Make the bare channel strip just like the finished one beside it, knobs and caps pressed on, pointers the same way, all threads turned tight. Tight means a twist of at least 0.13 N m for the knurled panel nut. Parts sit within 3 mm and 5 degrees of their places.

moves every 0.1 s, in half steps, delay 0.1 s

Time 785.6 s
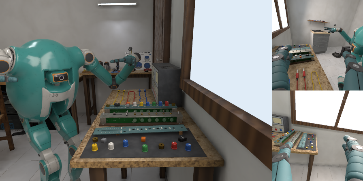C515 R396521367600507494496478403126t500425646i512574647m488574647e286560402 L478521505466507406406495533126t500575645i512426647m488426647e451570581

hold
R500494500 L500494500
R499478501499500499500e508492500 L499480501499500499500e502488490
R499460501e513482502 L499462501e501472483
R499450501499500499500e511468500 L499450501499500499500e501458483
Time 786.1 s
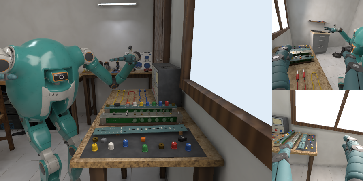C515 R395516368600506494496477403126t500425646i512574647m488574647e287558401 L478516505466507406406496533126t500575645i512426647m488426647e451567579

R499442501e509460495 L499442501e505452487
R499444501e507458496 L499444501499500499500e503452492
R497454500499500499500e504460502 L500454500e496454493
R497460500e501462504 L500460500e493456493
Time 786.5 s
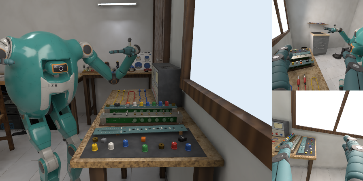C515 R395504368600505494495477403126t500425646i512574647m488574647e289549401 L478504505466506406406497534126t500575645i512426647m488426647e452557577

R499458501e501460501 L499458501e493454495
R500464500e500460503 L499464501e489456497
R500468497e498460504 L500466500e487454498
R501478499503500503500e497462506 L503476497503500500500e484456501
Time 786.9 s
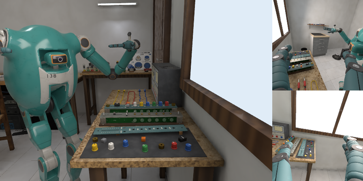C515 R395495368600504494495476403126t500425646i512574647m488574647e289541401 L477496506466506406406497534126t500575645i512426647m488426647e450547576

R503494497504500504500e495470507 L504492496504500502500e483466502
R504510496e496484504 L504508496504500504500e487486504
R503512497501502504500e497496500
Re499500496
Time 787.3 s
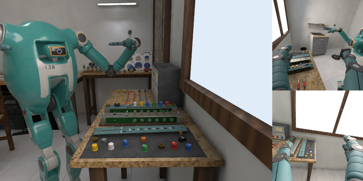C515 R396496367600508494496479402126t500425646i512574647m488574647e288537403 L478496505466507406406494534126t500575645i512426647m488426647e447543576

R499490501499500499500
hold
R500496500 B501499502
B505496510
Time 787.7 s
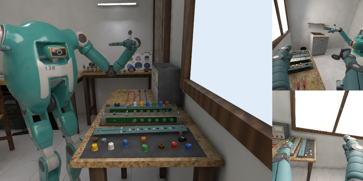C515 R396495367600507494496478403126t500425646i512574647m488574647e289537402 L478496505466508406406495534126t500575645i512426647m488426647e448543576

B512492522
B519487535
L503500495 B526483547
B531479557
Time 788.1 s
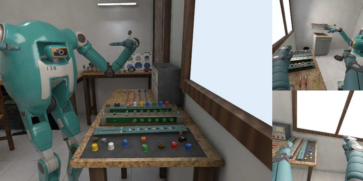C515 R412495363600507504505478403126t500425646i512574647m488574647e302537387 L480496508476508403403495524126t500575645i512426647m488426647e443543576

B536476565
B539475570
B541474574
B541474575
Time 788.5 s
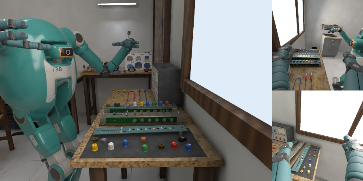C515 R447495358597507525526478406126t500425646i512574647m488574647e335537359 L484495514496508400400495503126t500575645i512426647m488426647e433543573

B541474574
B539475570
B535477564
B530480556
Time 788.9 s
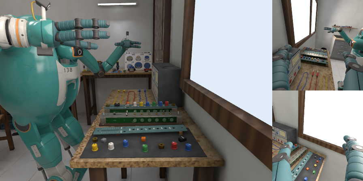C515 R484495361589507545545478413126t500425646i512574647m488574647e374537338 L486496521518508402402495482126t500575645i512426647m488426647e424543568

B525483546
B519487535
B512492523
B505497510
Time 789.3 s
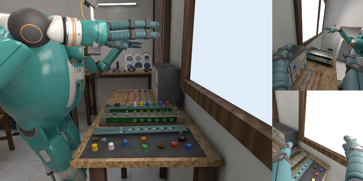C515 R503495366584507555555478419126t500425646i512574647m488574647e396537330 L487496525529508404404495471126t500575645i512426647m488426647e420543565

hold
hold
hold
hold
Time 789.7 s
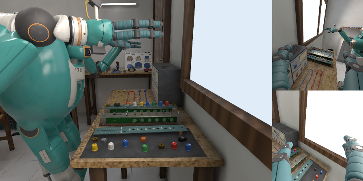C515 R503495367583507555555478419126t500425646i512574647m488574647e396537330 L486495526529507404404495471126t500575645i512426647m488426647e420543565

hold
hold
hold
R500500500 L500500500 E494507
E477529
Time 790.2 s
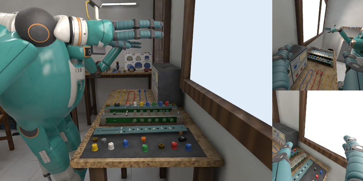C515 R503495366583507555555478419126t500425646i512574647m488574647e396537330 L487495526529508404404495471126t500575645i512426647m488426647e420543565

E452560
E431586
E424595
E435582
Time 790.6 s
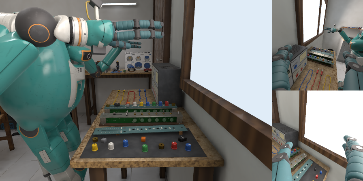C515 R503495366583507555555478419126t500425646i512574647m488574647e396537330 L487496526529508404404495471126t500575645i512426647m488426647e420543565

E459552
hold
hold
hold
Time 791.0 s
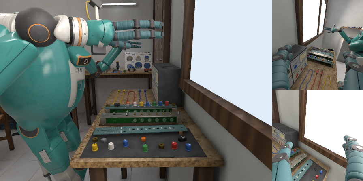C515 R503495366583507555555478419126t500425646i512574647m488574647e396537330 L487496526529508404404495471126t500575645i512426647m488426647e420543565

hold
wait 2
R501516506499500512500t500505500i500495500m500495500
R501532515497502524500t500512500i500488500m500488500
R502548524495504537500t500511500i500489500m500489500
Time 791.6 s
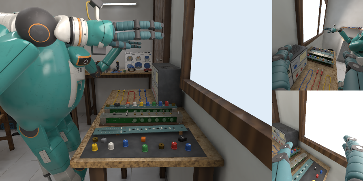C515 R503498367583512555556481419125t500428646i512570647m488570647e396535328 L487496526529508404404495471126t500575645i512426647m488426647e420543565

R503560530493504547500t500510499i500490499m500490499
R504566532492508552500t500507499i500489499m500490499
R504566532492510552500t500506500i500489500m500489500
R502568533491512550500t500506500i500488500m500488500
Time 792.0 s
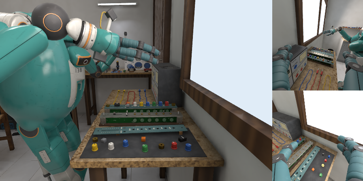C515 R503511374576543549556496417097t500441645i512555646m488556646e401522320 L487496526529508404404495471126t500575645i512426647m488426647e420543565

R504568532491514550500t500506500i500487500m500487500
R504568532490516549500t500508500i500488500m500488500e573460492
R505568531490516549500t500508500i500495500m500495500e582470504
R505568531487518548500t500509500i500495500m500495500e590480515
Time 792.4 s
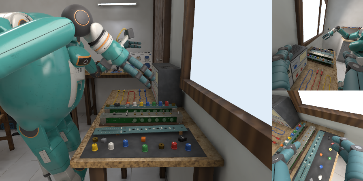C515 R503528381558572538546509412075t500449646i512541647m488541647e416514319 L487496526529508405404495471126t500575645i512426647m488426647e420543565

R505568531484520547500t500509500i500496500m500496500
R505572534484522547500t500509500
R505570534484522545500t500508499i500491499m500491499
R505570534483522544500t500502500i500499500m500499500
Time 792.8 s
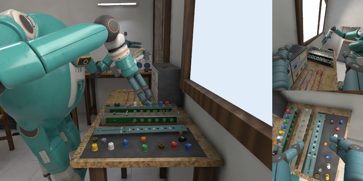C515 R504543387534592521528511405060t500460646i512537647m488537647e436513326 L487496526529508405404495471126t500575645i512426647m488426647e420543565

R503570535482522542500t500510499i500494499m500493499
R503566530481520537500t500500501i500503500m500503500e570506558
R503560526482516530500t500499500e558488544
R502550517487512518500i500504501m500504501e539484527
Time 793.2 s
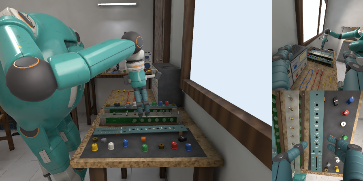C515 R504558393507600504510503401052t500465645i512534646m488534646e452514338 L487495526529508405404495471126t500575645i512426647m488426647e420543565

R502542508494506510500t500498500e517498516
R501524502
R500506500500500500500
hold
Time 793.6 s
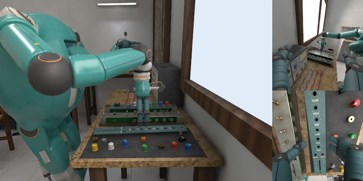C515 R504565395500600499506499400058t500462645i512537647m488537647e454514340 L487495526529508404404495471126t500575645i512426647m488426647e420543565

hold
R496514500
R492530498500498500500
R492536498500496500500
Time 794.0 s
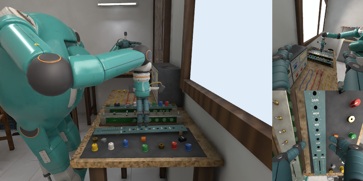C515 R504567395500600499506499400058t500462645i512537647m488537647e453516340 L487496526529508404404495471126t500575645i512426647m488426647e420543565

R495536498
R497528499
R500520500
R500512500
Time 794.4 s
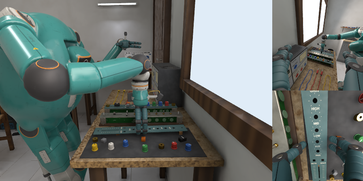C515 R503574395500600499508499400058t500462645i512537647m488537647e452518340 L487496526529508404404495471126t500575645i512426647m488426647e420543565

hold
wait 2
R500498500
R501498502
R501498502
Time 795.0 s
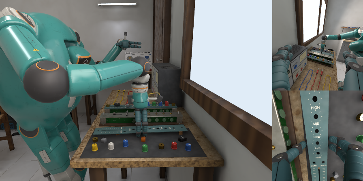C515 R503575395500600499508499400058t500462645i512537647m488537647e451518340 L487496526529508404404495471126t500575645i512426647m488426647e420543565

hold
hold
Rt500505500i500495500m500495500
hold
Rt500505500i500495500m500495500
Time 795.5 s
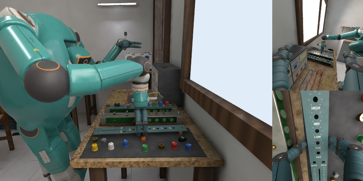C515 R503575395500600499508499400052t500465646i512534647m488534647e452518340 L487496526529508404404495471126t500575645i512426647m488426647e420543565

Rt500505500i500495500m500494500
Rt500501500i500499500m500499500
Rt500504499i500497499m500497499
Rt500508498i500495498m500495498
hold
R500498500i500494499m500494499
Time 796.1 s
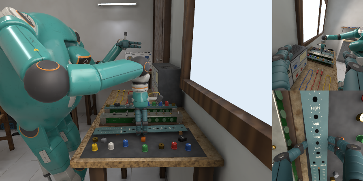C515 R503575395500600499508499400048t500467645i512532646m488532646e452518340 L487496526529508404404495471126t500575645i512426647m488426647e420543565

R500494500
R500488500
R500484500
R500486500
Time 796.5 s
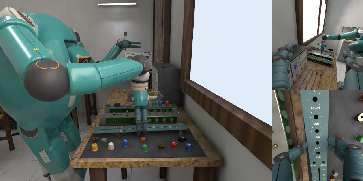C515 R503573395500600499508499400048t500467645i512532646m488532646e452517340 L487495526529508404404495471126t500575645i512426647m488426647e420543565

R500492500
hold
hold
R500482500
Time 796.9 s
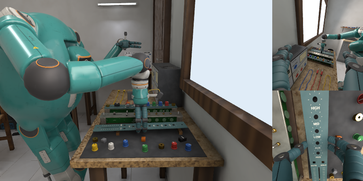C515 R503572395500600499508499400048t500467645i512532646m488532646e452517340 L487496526529508404404495471126t500575645i512426647m488426647e420543565

R500466500
R502454504
R500452509
R500462525500502500500
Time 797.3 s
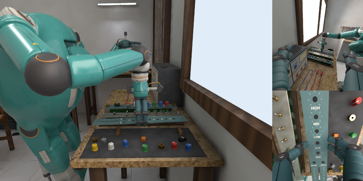C515 R503563396500600499508499400048t500467645i512532646m488532646e454513340 L487495526529508404404495471126t500575645i512426647m488426647e420543565

R500478541500504500500e526490522
R501490552500504500500e530488527
R502496554500504500500e531494531
R502500554501504502500e528502535
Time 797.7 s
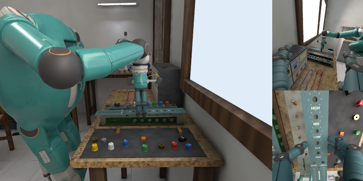C515 R503560406500600498505498400048t500467645i512532646m488532646e460511345 L487496526529508404404495471126t500575645i512426647m488426647e420543565

R502502551e527496533
R501504545502504499500e523486526
R501508536
R500512521
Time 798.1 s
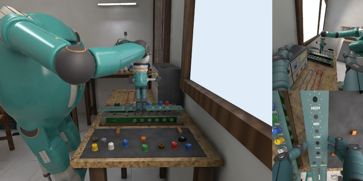C515 R503560415500600499503499400048t500467645i512532646m488532646e464510350 L487495526529508404404495471126t500575645i512426647m488426647e420543565

R499518507
R501512502
hold
hold
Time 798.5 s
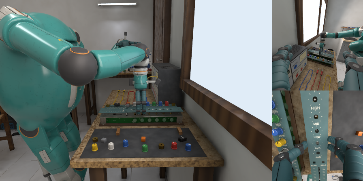C515 R503563416500600499503499400048t500467645i512532646m488532646e465511352 L487496526529508404404495471126t500575645i512426647m488426647e420543565

hold
R500502500
R502504499
R503504501
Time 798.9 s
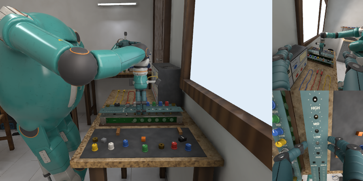C515 R503563417500600499503499400048t500467645i512532646m488532646e465511352 L487495526529508404404495471126t500575645i512426647m488426647e420543565

R501506502
R500508500
R499510498
R500510500
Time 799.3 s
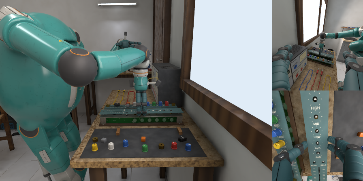C515 R504565417500600499503499400048t500467645i512532646m488532646e465512353 L487496526529508404404495471126t500575645i512426647m488426647e420543565

R500512500
R500512500
R500510500
R500506500
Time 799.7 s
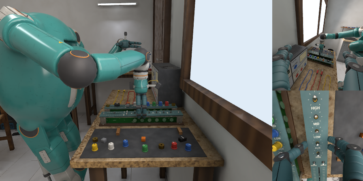C515 R504568417500600500503500400048t500467645i512532646m488532646e464513353 L487496526529508404404495471126t500575645i512426647m488426647e420543565

R500504500
hold
R500502500
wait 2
Rt500506499i500496500m500496500
Rt500502500i500499500m500499500
Rt500499500i500501500m500501500
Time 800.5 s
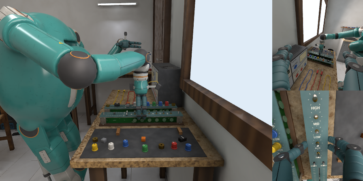C515 R504569417500600499503499400051t500466645i512534647m488534647e464514353 L487496526529508404404495471126t500575645i512426647m488426647e420543565

Rt500498500i500502500m500502500
Rt500497500i500503500m500503500
Rt500496500i500504500m500504500
Rt500495500i500505500m500505500
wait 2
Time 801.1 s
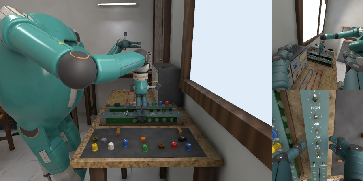C515 R504569417500600499503499400060t500461645i512538647m488538647e464514353 L487495526529508404404495471126t500575645i512426647m488426647e420543565

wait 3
R500498500
R500484500
R500468500
R500462500
